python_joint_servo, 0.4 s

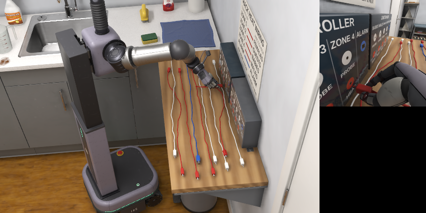R joints 115 39 34 109 56 88 23, 516 -302 48, 66 -27 -70, -39 -92 0, 3, tips 13 28 104, 14 50 106, 5 38 53, -9 36 47. Torso joints 845. Base. Camera -377 -1566 1328, 30 67 -68, 89 -45 -5
arm.servo_j([2.001, 0.687, 0.585, 1.898, 0.985, 1.540, 0.401])
arm.gripper.move(0.003)
arm.move_thumb(0.013, 0.028, 0.104)
arm.move_index(0.014, 0.050, 0.106)
arm.move_middle(0.005, 0.038, 0.053)
arm.move_ring(-0.009, 0.036, 0.047)
torso.move(0.845)
base.move(0.000, 0.000, 0.000)

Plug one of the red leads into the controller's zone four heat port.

arm.servo_j([1.985, 0.668, 0.602, 1.852, 1.024, 1.559, 0.411])
arm.gripper.move(0.000)
arm.move_thumb(0.014, 0.036, 0.102)
arm.move_index(0.015, 0.042, 0.104)
